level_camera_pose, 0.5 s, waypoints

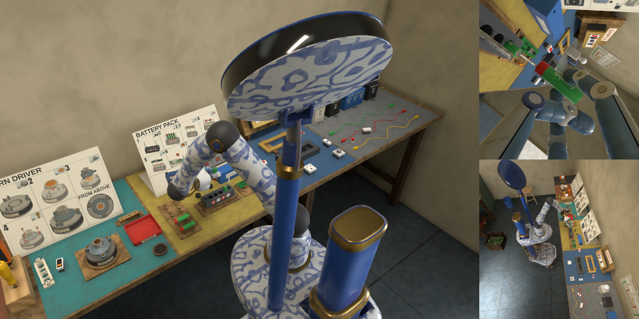R -108 966 1124, 43 40 81, 20 -92 35, 23, tips 0 29 103, 15 6 151, -14 4 151. Base. Camera 1138, 0 62 78, 100 0 0
R473742531543540581520408535023t500500500i500500500m500500500 B500500500

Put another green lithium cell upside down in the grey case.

R473753530544540580516408537008i486498495m514497495
